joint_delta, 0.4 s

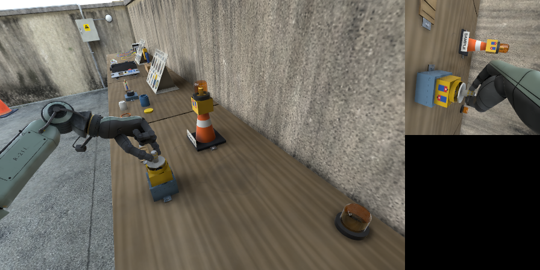R joints -56 -4 115 -52 -74 -12, 484 245 151, 58 -58 -57, 71 71 1, 4, tips 20 38 148, 21 70 150, 8 54 76, -13 51 68. Torso joints 763. Base. Camera 559 -261 503, 14 84 -53, 97 -22 -9

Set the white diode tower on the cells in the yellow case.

R499491496492518525496t501511497i502489496m500500500r500500500 B500500500
